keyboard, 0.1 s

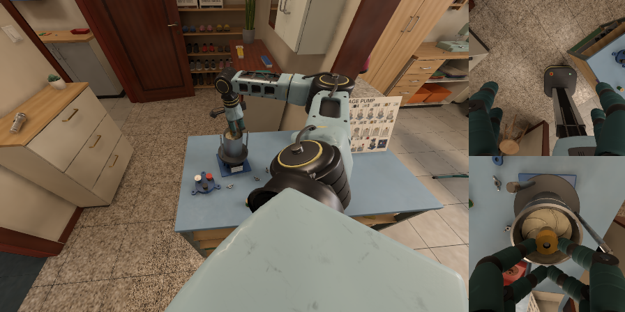R 11 462 541, 16 99 5, -29 0 96, 20, tips 18 -18 131, 19 19 131, -19 6 127, -19 -6 127. L -425 136 -17, 0 100 0, 55 0 84, 112, tips 19 66 131, 19 -66 131, -19 -66 131, -19 66 131. Base. Head -57 50. Camera 697, 0 77 64, 100 0 0

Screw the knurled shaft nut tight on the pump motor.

R> a1 s4 e13 x15
